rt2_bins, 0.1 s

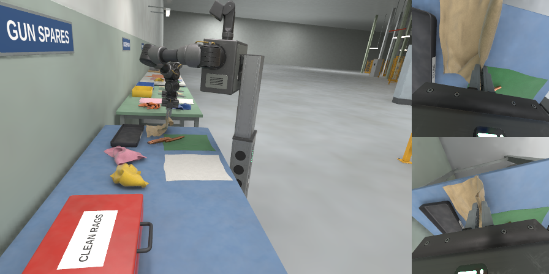R 483 -181 948, 2 16 -99, -89 -44 -9, 8. L 420 -56 921, 13 -7 -99, -89 -44 -8, 4. Base. Camera -291 1475 1351, 26 -91 -32, -95 -30 7

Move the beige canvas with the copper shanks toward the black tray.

0 122 125 122 126 129 128 240 121 125 122 127 130 128 242 128 128 128
